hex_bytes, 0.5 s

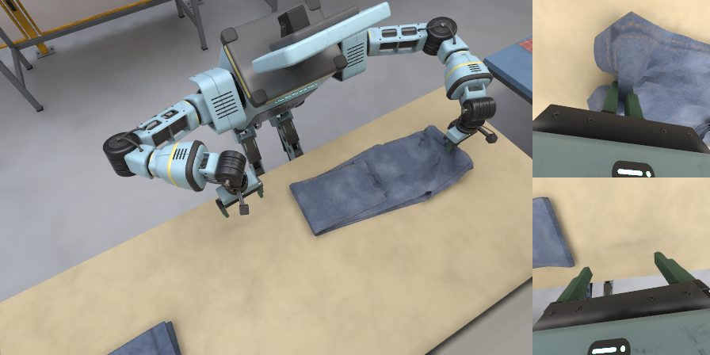R -98 884 440, 6 100 3, -86 6 -51, 110. L 646 978 702, 6 100 2, -86 6 -51, 12. Base. Camera 1058, -3 86 51, 100 3 0

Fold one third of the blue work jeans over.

8008008008008008000007E594458392D7FC838F0B800800800
